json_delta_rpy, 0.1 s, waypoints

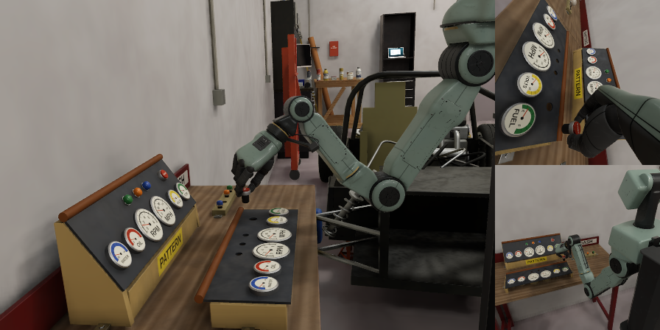R 689 67 121, 36 -32 -87, 66 75 0, 12, tips 20 35 148, 21 79 150, 8 54 75, -14 51 67. Base. Camera 629 1192 450, 5 -97 -23, -100 -3 -5

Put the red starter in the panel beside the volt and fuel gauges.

{"arm": {"position": {"x": -16.7, "y": 49.5, "z": -5.0}, "rotation": {"roll": 0.3, "pitch": 0.0, "yaw": -1.9}, "grip": 0.00, "thumb": {"thumb_x": 1.6, "thumb_y": 14.8, "thumb_z": -3.8}, "index": {"index_x": 1.8, "index_y": -14.5, "index_z": -4.0}, "middle": {"middle_x": 0.0, "middle_y": 0.0, "middle_z": -0.1}, "ring": {"ring_x": 0.0, "ring_y": 0.0, "ring_z": -0.1}}, "base": {"forward": -0.3, "left": 0.0, "turn_left": 0.0}}
